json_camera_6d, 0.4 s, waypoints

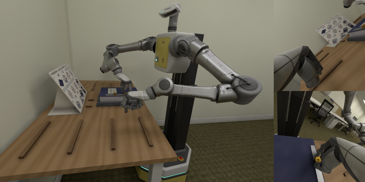R -86 8 1025, -6 94 32, 87 21 -44, 15, tips 16 34 134, 26 65 135, 6 66 134, -11 46 60. L -52 103 696, -43 85 30, 90 42 8, 0, tips 22 -47 87, 19 -52 134, 6 -47 80, -11 -43 72. Base. Camera 1180, 6 -95 -31
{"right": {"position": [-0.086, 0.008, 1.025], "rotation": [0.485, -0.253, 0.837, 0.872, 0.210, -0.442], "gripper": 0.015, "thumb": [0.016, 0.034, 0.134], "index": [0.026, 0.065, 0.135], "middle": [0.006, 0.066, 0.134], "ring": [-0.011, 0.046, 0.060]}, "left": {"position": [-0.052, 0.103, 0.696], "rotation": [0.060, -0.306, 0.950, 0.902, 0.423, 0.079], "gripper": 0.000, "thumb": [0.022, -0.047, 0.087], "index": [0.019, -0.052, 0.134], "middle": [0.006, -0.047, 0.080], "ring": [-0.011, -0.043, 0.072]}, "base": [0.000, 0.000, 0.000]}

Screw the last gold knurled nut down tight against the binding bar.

{"right": {"position": [-0.084, 0.009, 1.023], "rotation": [0.524, -0.240, 0.817, 0.850, 0.209, -0.484], "gripper": 0.018, "thumb": [0.016, 0.032, 0.134], "index": [0.026, 0.067, 0.135], "middle": [0.006, 0.066, 0.133], "ring": [-0.011, 0.046, 0.061]}, "left": {"position": [-0.052, 0.103, 0.695], "rotation": [0.060, -0.306, 0.950, 0.903, 0.423, 0.079], "gripper": 0.000, "thumb": [0.022, -0.048, 0.086], "index": [0.019, -0.052, 0.134], "middle": [0.006, -0.046, 0.081], "ring": [-0.011, -0.043, 0.071]}, "base": [0.000, 0.000, 0.000]}
